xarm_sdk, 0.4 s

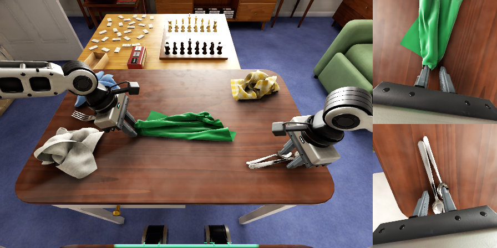R 309 -284 824, 0 0 -100, 99 12 0, 30. L 407 165 823, 0 -31 -95, -100 0 0, 24. Base. Head 0 54. Camera 113 0 1261, 58 0 -81, 0 -100 0
right.set_servo_cartesian([308.8, -283.5, 824.0, -180.0, 0.2, 97.1])
right.set_gripper_position(234)
left.set_servo_cartesian([407.0, 165.0, 822.9, 179.9, -18.3, -89.8])
left.set_gripper_position(183)
base.move(0.0, 0.0, 0.0)
head.move(0.0, 54.4)

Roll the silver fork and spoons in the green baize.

right.set_servo_cartesian([310.8, -281.5, 851.1, -180.0, 0.2, 96.9])
left.set_servo_cartesian([408.0, 171.2, 847.7, 179.9, -16.4, -89.7])
base.move(-0.1, 0.0, 0.0)
head.move(0.1, 54.5)
